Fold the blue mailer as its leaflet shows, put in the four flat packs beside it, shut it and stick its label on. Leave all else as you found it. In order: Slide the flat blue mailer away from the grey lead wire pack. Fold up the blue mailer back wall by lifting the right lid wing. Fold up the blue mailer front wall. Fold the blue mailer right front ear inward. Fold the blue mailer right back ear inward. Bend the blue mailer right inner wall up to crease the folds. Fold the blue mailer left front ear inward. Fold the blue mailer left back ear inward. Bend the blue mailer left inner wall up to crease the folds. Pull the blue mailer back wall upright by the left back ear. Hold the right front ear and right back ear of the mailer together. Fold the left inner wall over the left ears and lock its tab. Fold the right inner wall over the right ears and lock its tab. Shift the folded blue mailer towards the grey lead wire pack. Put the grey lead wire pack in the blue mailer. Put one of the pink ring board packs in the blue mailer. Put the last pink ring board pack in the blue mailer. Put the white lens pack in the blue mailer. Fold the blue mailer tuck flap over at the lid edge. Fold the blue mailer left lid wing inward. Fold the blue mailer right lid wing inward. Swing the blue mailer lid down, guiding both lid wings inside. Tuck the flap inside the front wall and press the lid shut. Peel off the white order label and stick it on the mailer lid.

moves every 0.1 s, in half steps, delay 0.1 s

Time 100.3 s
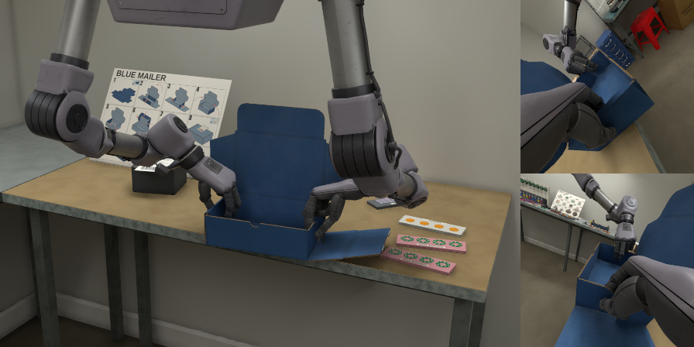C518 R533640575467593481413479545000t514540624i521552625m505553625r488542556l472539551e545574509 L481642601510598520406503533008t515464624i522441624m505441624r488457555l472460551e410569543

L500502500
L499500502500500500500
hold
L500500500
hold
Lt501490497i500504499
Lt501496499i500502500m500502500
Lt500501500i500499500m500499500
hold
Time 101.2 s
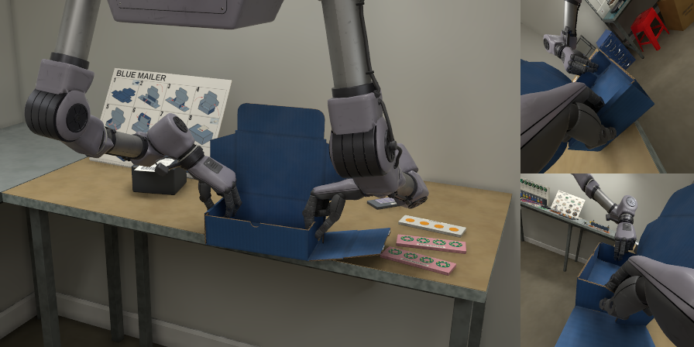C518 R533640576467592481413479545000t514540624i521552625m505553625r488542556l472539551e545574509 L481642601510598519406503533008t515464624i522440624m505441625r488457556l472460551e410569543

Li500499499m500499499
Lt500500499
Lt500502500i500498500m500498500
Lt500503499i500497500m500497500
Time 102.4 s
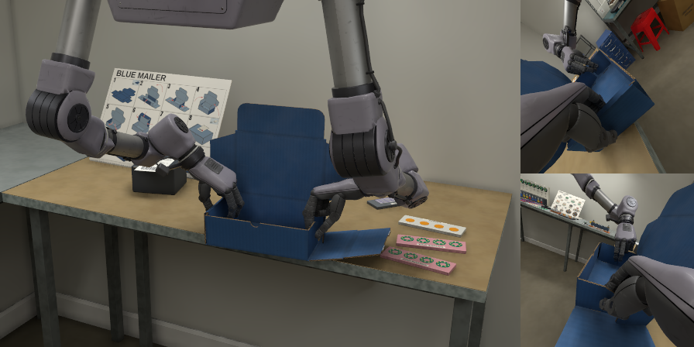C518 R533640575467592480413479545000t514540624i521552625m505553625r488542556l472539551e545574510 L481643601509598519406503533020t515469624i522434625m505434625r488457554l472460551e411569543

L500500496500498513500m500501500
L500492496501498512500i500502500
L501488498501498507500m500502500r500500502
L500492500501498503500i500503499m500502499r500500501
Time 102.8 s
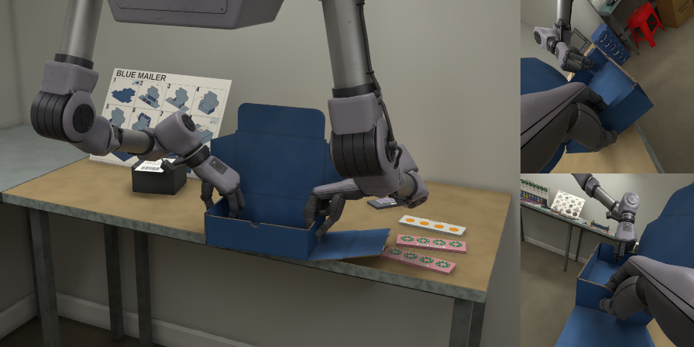C518 R533640575467592480413479545000t514540624i521552625m505553625r488542556l472539551e545574509 L481642600502598520405495532020t515469624i522434625m505434625r488457556l472460551e413570542

L499496502m500502499r500499500
Li500503499m500502499r500500499
hold
Li500500501m500501500r501503510l501502509
L500504500t501493498i500502499m500503499r500503509l501502508
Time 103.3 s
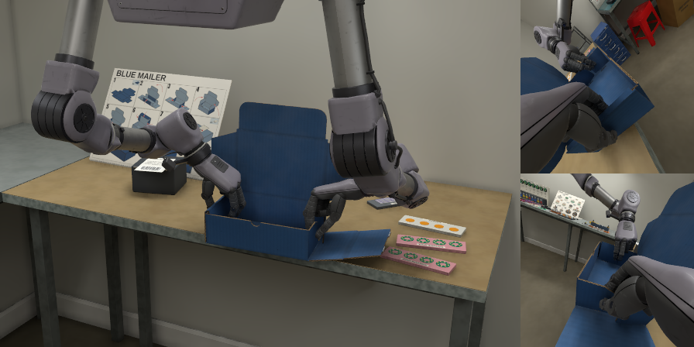C518 R533640575467592480413479545000t514540624i521552625m505553625r488542556l472539551e545574510 L481641600501598520405494531019t515469624i522435625m505435625r488457556l472460551e414569541

L503510499499498497500t501487496i500505499m500506498r500501505l500501504
L503514499497500492500t502484495i499507498m500507497r500500497l500500498
L498518499495502488500r500499497
L497522501496502491500t502483495i500503499m500503499r500499498l500500498
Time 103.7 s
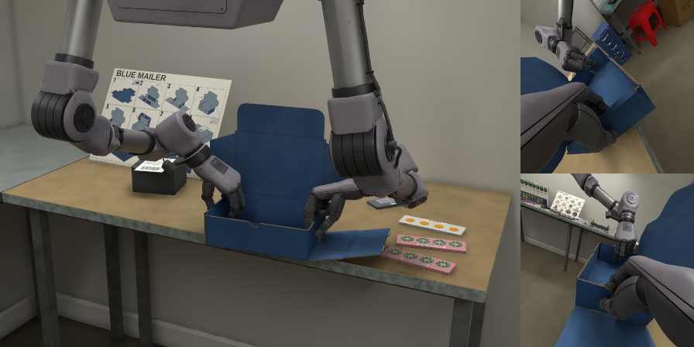C518 R533640576467592480413479545000t514540624i521552625m505553625r488542556l472539551e545574510 L482642600503598520405497531016t515469624i522438624m505439624r488459561l473462557e414569541

L496528500497500494500t502484495i500502499m500503499r500499498l500500498
L496526500l500499498
Lt502484495m500501500r500501499l500499498
L496518500497500501500t502483495m500501500l500499498
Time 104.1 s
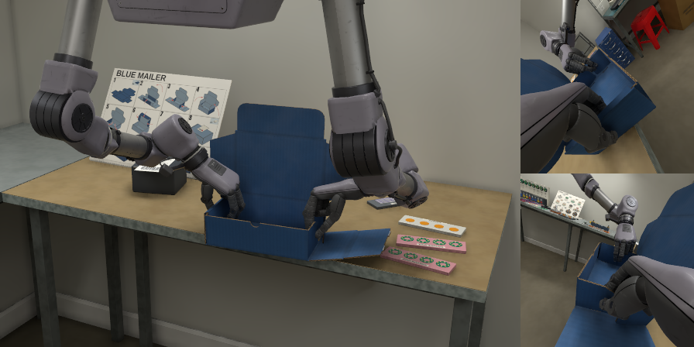C518 R533640575467592480413479545000t514540624i521552625m505553625r488542556l472539551e545574510 L482643600507598519405501532015t515470624i522440623m505441623r488456557l473462554e413569542

L496508500498498504500t502482495r500501499l500499498
L496500498497498505500
L498494499497498505500i500502500m500502499l500499499
L501494498499498502500t502487496i500502500m500502499
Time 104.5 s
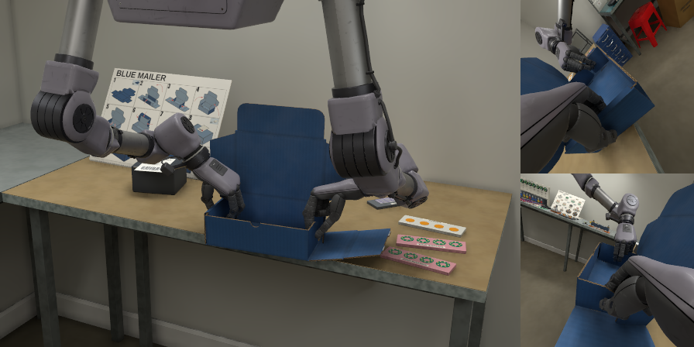C518 R533640576467592481413479545000t514540624i521552625m505553625r488542556l472539551e545574509 L481643600503598520405497531013t515468624i522440623m505440623r488456556l472460551e414570542

Lt501492498i500501500m500501500
Lt501495499i500498501m500499501
L500498500t501497499i500497501m500498501
Lt501498500i500497501m500498501r500501501l500500501
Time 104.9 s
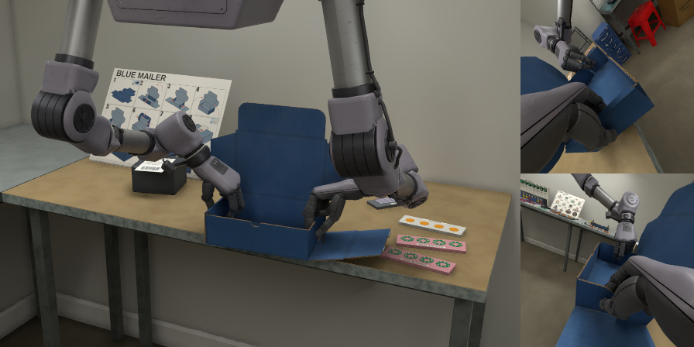C518 R533640576467592480413479545000t514540624i521552625m505553625r488542556l472539551e545574509 L481642600502598520405495531013t515468624i522439624m505440624r488457556l472460551e414569541

Lt500499499i500498500m500498500r500501503l500501502
Lt500499500i500498500m500498500r500502504l500501503
Lt500499500m500499500r500501504l500501503
Lr500501503l500501503
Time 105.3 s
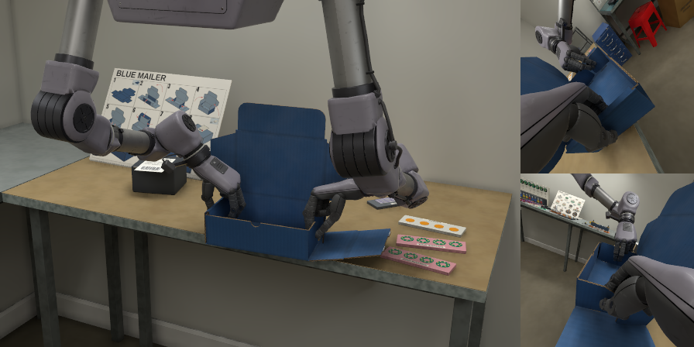C518 R533640575467592480413479545000t514540624i521552625m505553625r488542556l472539551e545574510 L482642600502598520405496531018t515469624i522436625m505437624r488458557l472460552e414569541

Lt501494498i500504499m500504499
Lt501487496i499508498m500508497l500501500
L496500498502498505500t503475490i499514495m500514494r500500499l500500499
L494498499502496510500t504463482i498519493m500518491r500499498l500500498
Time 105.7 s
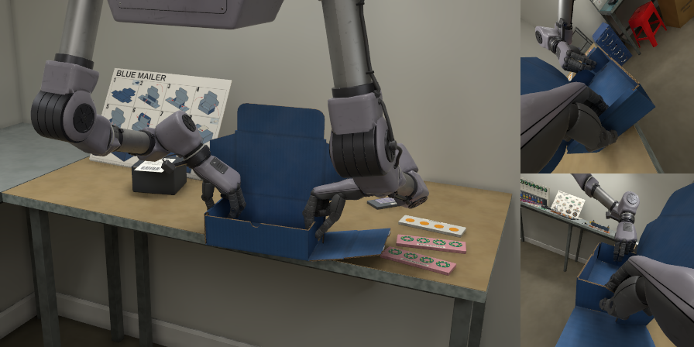C518 R533640575467592480413479545000t514540624i521552625m505553625r488542556l472539551e545574510 L482642600502598520405496531017t515469624i522436625m505437624r488459560l473462556e414569541

L494498499500498504500t505464482i499515494m500514493l500499498
L495498502497502492500t505465482i499512495m500513494r500499498l500499498
L495500502495502484500i499511495l500499498
L494500503494502481500t505466482i499512495m500513494l500499498
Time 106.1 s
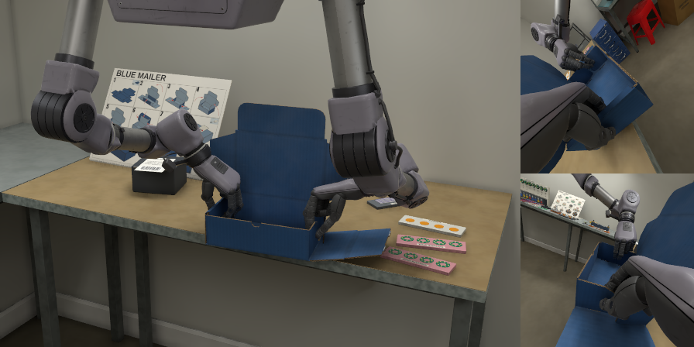C518 R533640575467592480413479545000t514540624i521552625m505553625r488542556l472539551e545574509 L481642600500598520405494530004t515463623i521444622m505444622r488456558l473461553e413569541

L495500502494504481500i499513495m500514493r500501499
L492500503492504480500m500514492
L492500503491504477500
L492500503492504476500
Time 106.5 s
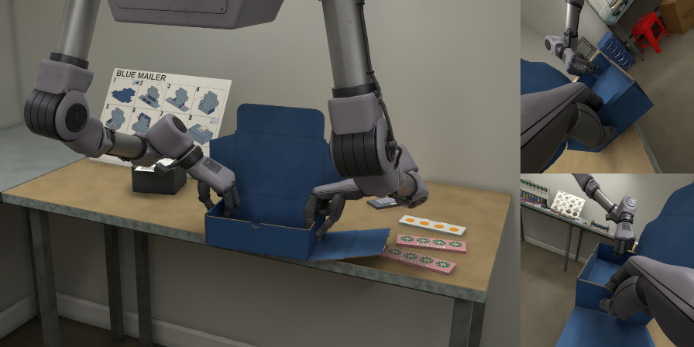C518 R533640576467592481413479545000t514540624i521552625m505553625r488542556l472539551e545574510 L480642600513598516406507533004t515462623i521444623m505444623r488456557l472460551e409569544

L491500504491502477500
L491502504492502480500
hold
hold
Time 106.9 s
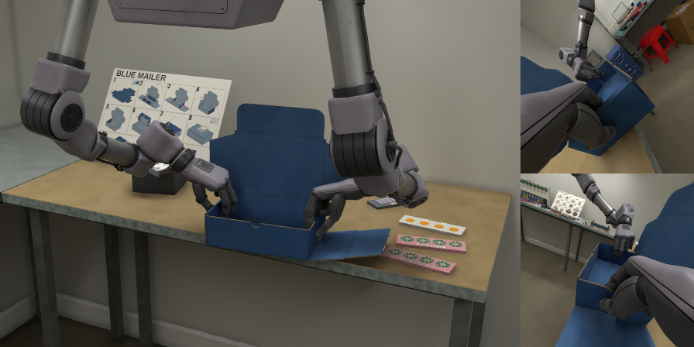C518 R533640575467592480413479545000t514540624i521552625m505553625r488542556l472539551e545574510 L480642600527596511409522535004t515462623i521444623m505444623r488455558l472460551e407569547

hold
L496500500499496506500t504473487i499511495m500512493r500501499
L498498499502494514500t503478490i499508496m500510494
L500502500505494521500t502482493i500507497m500508495
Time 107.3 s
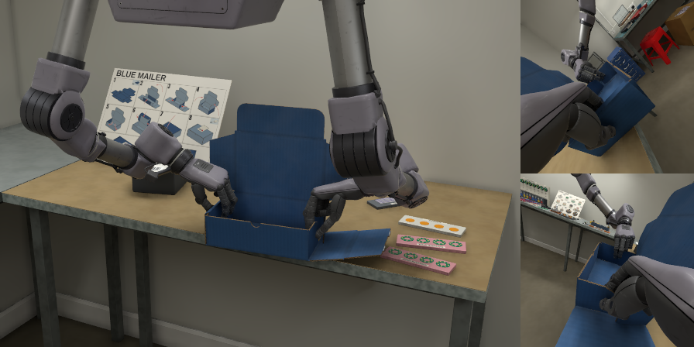C518 R533640575467593480413479545000t514540624i521552625m505553625r488542556l472539551e545574510 L480642600527596512409521535004t515462623i521443624m505444624r488455558l472460551e407569546

L501506498505494521500t502484494i500506497r500501499
L501510498504494518500t501487496i500505498m500507496r500501499
L501516498503496515500t501488496
L498522499502498510500t501489496i500504499m500506497
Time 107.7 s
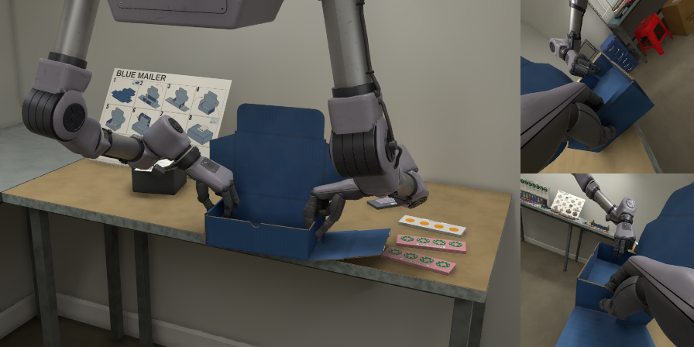C518 R533640576467592481413479545000t514540624i521552625m505553625r488542556l472539551e545574510 L480642600515598516406509533005t515462623i521443623m505443623r488456556l472460551e409569543

L498526499t502486495i500501500m500502499
L496532498498500504500t501487495
L496536500
hold
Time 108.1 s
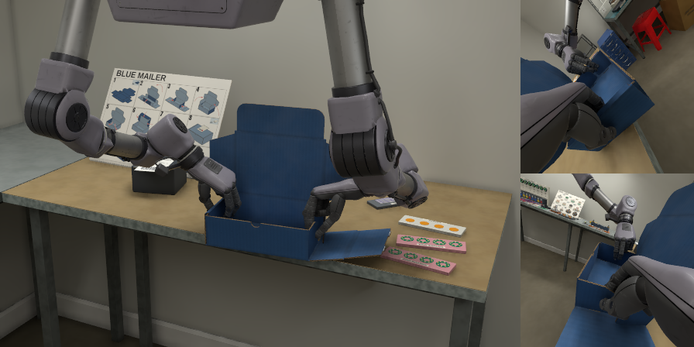C518 R533640576467593481413479545000t514540624i521552625m505553625r488542556l472539551e545574510 L481642601510598519405504532005t516463623i521443624m505443623r488457554l472460551e411569542

Lt501487496
hold
hold
L500500500500500500500
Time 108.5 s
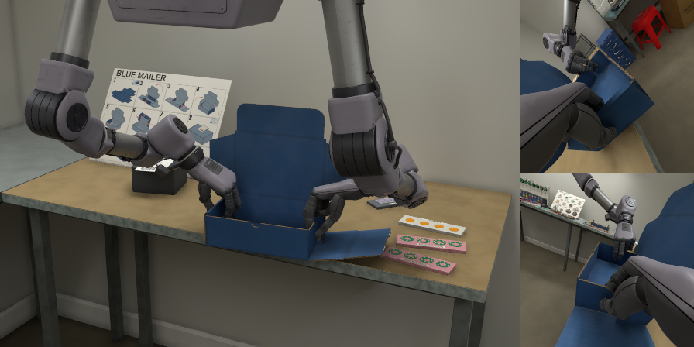C518 R533640576467593481413479545000t514540624i521552625m505553625r488542556l472539551e545574509 L481642601510597520405503532006t516464623i521443624m505443623r488457553l472460551e411569542

hold
Li500503499m500504499
Lt501487496
hold
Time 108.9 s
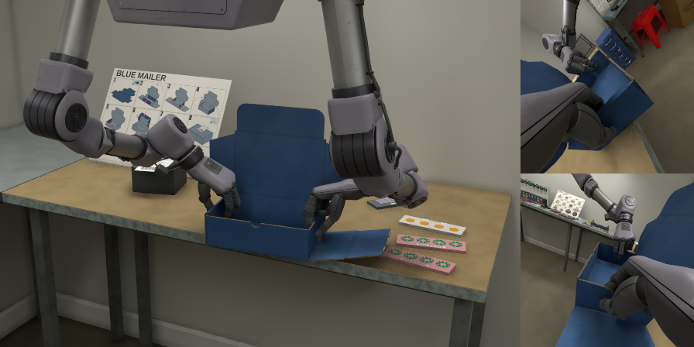C518 R533640576467592481413479545000t514540624i521552625m505553625r488542556l472539551e545574509 L480642601510597521405503532005t516463623i521442624m505443624r488456555l472460551e410569542

L500500500500500500500
hold
hold
Lm500505498
L500500500
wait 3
Lt501489496
Lt501495498i500501499m500502499
Lt500501500i500499500m500499500
hold
